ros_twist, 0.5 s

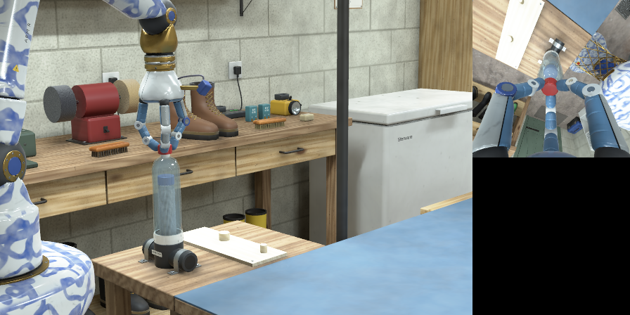R 461 102 246, 1 0 -100, -100 -3 -1, 19, tips 0 -20 145, 13 10 143, -15 8 144. Base. Camera -404 -1121 515, 64 74 -19, 76 -66 -2

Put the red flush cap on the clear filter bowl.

twist: {linear: {x: 0.001, y: 0.002, z: 0.000}, angular: {x: 0.01, y: 0.00, z: -1.75}}
gripper: {position: 0.005}
thumb: {thumb_x: 0.000, thumb_y: 0.000, thumb_z: 0.000}
index: {index_x: 0.000, index_y: 0.000, index_z: 0.000}
middle: {middle_x: 0.000, middle_y: 0.000, middle_z: 0.000}
cmd_vel: {linear: {x: 0.000, y: 0.000}, angular: {z: 0.000}}
